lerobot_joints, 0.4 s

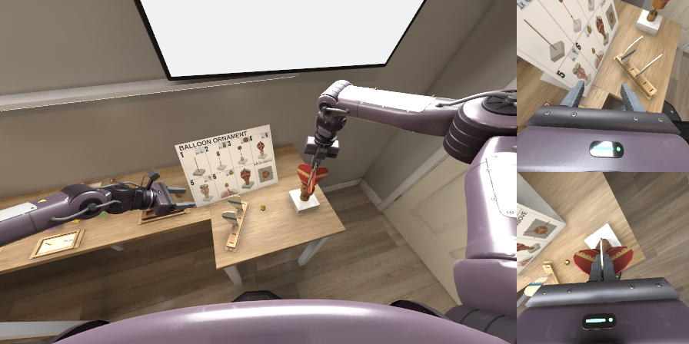R joints 103 33 -118 71 -74 17 -35, 586 -252 225, 0 0 -100, -28 -96 0, 2. L joints 95 80 -126 110 -19 13 -116, 490 248 177, 41 -59 -69, -82 -57 0, 68. Torso joints 786. Base. Camera 134 -3 733, 65 -3 -76, -5 -100 0
{"right_j1.pos": 103.4, "right_j2.pos": 32.7, "right_j3.pos": -118.0, "right_j4.pos": 71.4, "right_j5.pos": -73.6, "right_j6.pos": 17.2, "right_j7.pos": -35.3, "right_grip.pos": 2, "left_j1.pos": 94.9, "left_j2.pos": 79.6, "left_j3.pos": -125.6, "left_j4.pos": 109.6, "left_j5.pos": -19.2, "left_j6.pos": 12.9, "left_j7.pos": -116.2, "left_grip.pos": 62, "t1.pos": 785.6, "forward.pos": 0.0, "left.pos": 0.0, "turn_left.pos": 0.0}

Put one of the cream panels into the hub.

{"right_j1.pos": 103.1, "right_j2.pos": 32.8, "right_j3.pos": -118.1, "right_j4.pos": 71.4, "right_j5.pos": -73.3, "right_j6.pos": 17.0, "right_j7.pos": -35.3, "right_grip.pos": 0, "left_j1.pos": 94.9, "left_j2.pos": 79.6, "left_j3.pos": -125.6, "left_j4.pos": 109.6, "left_j5.pos": -19.2, "left_j6.pos": 12.9, "left_j7.pos": -116.2, "left_grip.pos": 62, "t1.pos": 785.6, "forward.pos": 0.1, "left.pos": 0.2, "turn_left.pos": 0.0}
